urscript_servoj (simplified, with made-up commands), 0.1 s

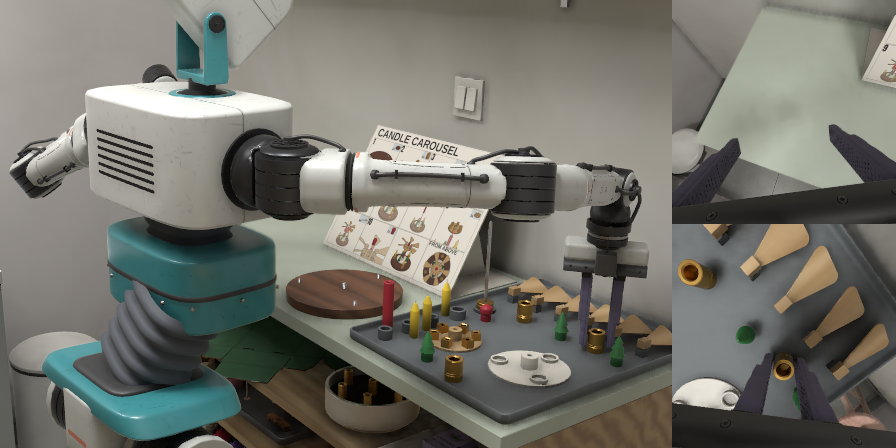R joints 91 49 -103 61 96 -80 -22, 563 -418 30, 0 0 -100, 57 -82 0, 32. L joints -20 63 47 133 -116 102 -142, 371 474 159, 47 17 -87, 34 -94 0, 128. Torso joints 315. Base. Camera -683 -1168 618, 64 72 -28, 75 -66 2
right: servoj([1.5888, 0.8494, -1.7905, 1.0720, 1.6835, -1.3962, -0.3908])
right: rq_move(191)
left: servoj([-0.3406, 1.0924, 0.8120, 2.3267, -2.0190, 1.7838, -2.4862])
left: rq_move(0)
set_torso([0.315])
set_base([0.000, 0.000, 0.0000])

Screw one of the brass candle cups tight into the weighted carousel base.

right: rq_move(207)
